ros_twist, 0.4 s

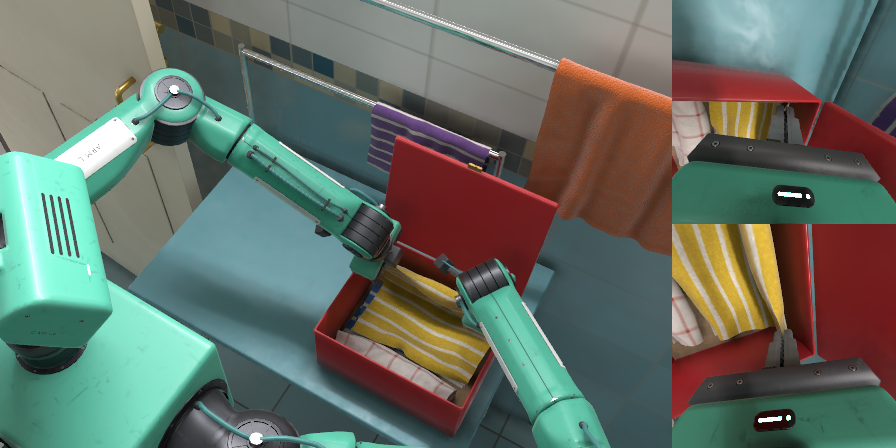R 601 -360 121, 36 -4 -93, 93 1 36, 2. L 595 -139 120, 36 1 -93, 93 3 36, 2. Base. Camera -87 -480 1328, 48 31 -82, 53 -85 -1

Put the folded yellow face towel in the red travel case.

right_twist: {linear: {x: -0.062, y: 0.002, z: -0.061}, angular: {x: -0.15, y: 0.04, z: -0.06}}
right_gripper: {position: 0.000}
left_twist: {linear: {x: -0.063, y: 0.002, z: -0.061}, angular: {x: -0.01, y: 0.05, z: -0.02}}
left_gripper: {position: 0.000}
cmd_vel: {linear: {x: 0.000, y: 0.000}, angular: {z: 0.000}}
